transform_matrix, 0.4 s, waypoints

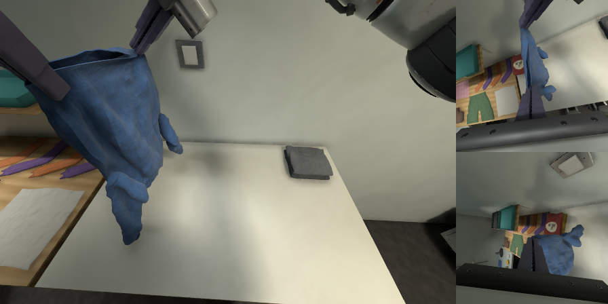R 543 207 473, 22 75 -62, -7 -63 -78, 3. L 344 236 476, 40 22 -89, -11 -95 -29, 3. Base. Head 3 46. Camera 151 4 567, 70 3 -72, 5 -100 0
right matrix: 0.973 -0.073 0.219 0.543 -0.216 -0.626 0.749 0.207 0.083 -0.777 -0.625 0.473; gripper: 0.003
left matrix: 0.908 -0.115 0.403 0.344 -0.218 -0.951 0.221 0.236 0.357 -0.289 -0.888 0.476; gripper: 0.003
base: 0.000 0.000 0.000
head: 0.050 0.798

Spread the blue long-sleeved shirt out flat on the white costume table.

right matrix: 0.982 -0.003 0.189 0.544 -0.156 -0.582 0.798 0.236 0.107 -0.813 -0.572 0.468; gripper: 0.006
left matrix: 0.930 -0.007 0.368 0.343 -0.114 -0.956 0.271 0.244 0.350 -0.295 -0.889 0.472; gripper: 0.000
